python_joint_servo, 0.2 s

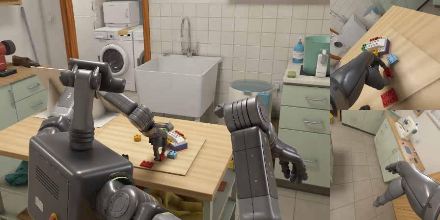R joints 145 89 -77 122 96 -111 43, 330 -407 232, 0 0 -100, 98 -20 0, 96, tips 15 -12 123, 21 106 124, 4 106 125, -13 107 122, -28 104 102. L joints 132 40 -116 129 70 -84 112, 459 161 31, 0 0 -100, -92 -39 0, 15, tips 15 -25 124, 16 -66 125, 7 -44 63, -10 -41 57, -22 -41 51. Torso joints 166. Base. Camera -296 -776 687, 60 71 -36, 76 -65 -3
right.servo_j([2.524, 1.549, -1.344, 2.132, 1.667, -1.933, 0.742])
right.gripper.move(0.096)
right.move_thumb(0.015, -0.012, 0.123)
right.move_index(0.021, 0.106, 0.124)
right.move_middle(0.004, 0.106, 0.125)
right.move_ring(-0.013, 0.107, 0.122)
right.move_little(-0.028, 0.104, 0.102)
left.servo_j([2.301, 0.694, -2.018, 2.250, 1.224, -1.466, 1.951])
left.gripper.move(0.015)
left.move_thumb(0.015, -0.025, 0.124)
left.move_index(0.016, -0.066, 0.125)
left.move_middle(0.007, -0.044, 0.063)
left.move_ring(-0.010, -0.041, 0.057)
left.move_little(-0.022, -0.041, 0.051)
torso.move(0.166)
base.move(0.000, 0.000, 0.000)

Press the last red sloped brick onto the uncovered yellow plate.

left.servo_j([2.310, 0.696, -2.009, 2.247, 1.239, -1.471, 1.942])
left.gripper.move(0.001)
left.move_thumb(0.017, -0.046, 0.118)
left.move_index(0.019, -0.047, 0.119)
left.move_middle(0.007, -0.045, 0.063)
left.move_ring(-0.010, -0.043, 0.056)
left.move_little(-0.022, -0.042, 0.051)
